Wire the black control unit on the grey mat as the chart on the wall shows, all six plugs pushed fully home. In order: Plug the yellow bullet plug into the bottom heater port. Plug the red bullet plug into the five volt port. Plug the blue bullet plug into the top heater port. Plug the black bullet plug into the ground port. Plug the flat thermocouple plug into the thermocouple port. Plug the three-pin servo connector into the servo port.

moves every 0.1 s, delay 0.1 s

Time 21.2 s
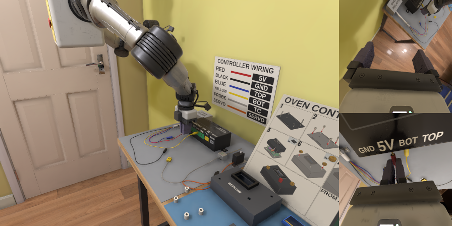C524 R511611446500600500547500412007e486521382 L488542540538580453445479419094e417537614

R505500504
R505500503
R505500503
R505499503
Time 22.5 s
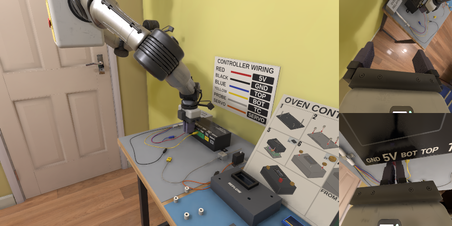C524 R515611448500600500548500412007e487522384 L488542540538580453445479419094e417537614

R509497505
R510497506502500497500
R511497506
hold
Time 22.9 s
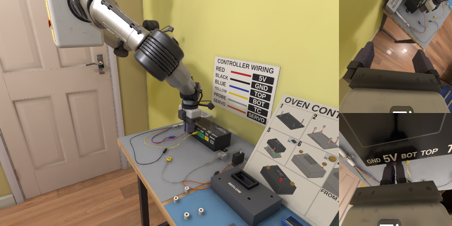C524 R515611448500600500548500412007e487523384 L488542540538580453445479419094e417537614

hold
hold
R512496507
hold
R508497504501500498500
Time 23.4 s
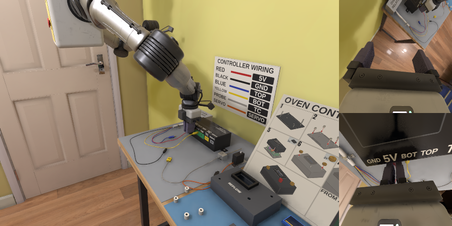C524 R515611448500600500548500412007e487523384 L487542540538580453445479419094e417537614

R503499502500500499500
R501500500
R499500500500500500500
R499500500
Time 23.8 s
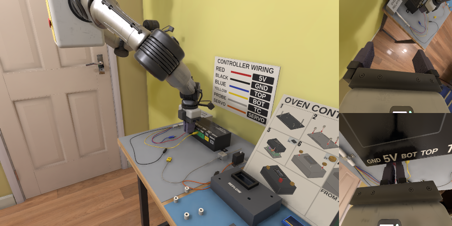C524 R515611448500600500548500412007e487523384 L488542541538580453445479419094e417537614

hold
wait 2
R501500500500500500510
R502499501
hold
